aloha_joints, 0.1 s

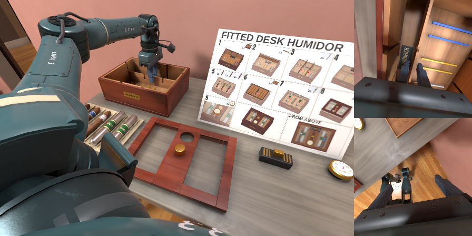R joints -5 121 36 124 -49 93 -133, 299 -280 233, 1 0 -100, 0 -100 0, 110. L joints 111 66 -122 56 -76 84 -81, 474 591 50, 0 0 -100, -93 -37 0, 20. Torso joints 266. Base. Head 45 42. Camera 88 59 401, 53 53 -67, 71 -71 0
[1.933, 1.149, -2.121, 0.976, -1.330, 1.475, -1.412, 0.19, -0.090, 2.114, 0.620, 2.165, -0.852, 1.622, -2.323, 1.00, 0.266, 0.000, 0.000, 0.000, 0.786, 0.733]

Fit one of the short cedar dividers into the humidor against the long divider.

[1.934, 1.149, -2.121, 0.976, -1.330, 1.476, -1.413, 0.28, -0.090, 2.114, 0.620, 2.165, -0.852, 1.623, -2.323, 1.00, 0.266, 0.000, 0.000, 0.000, 0.785, 0.732]
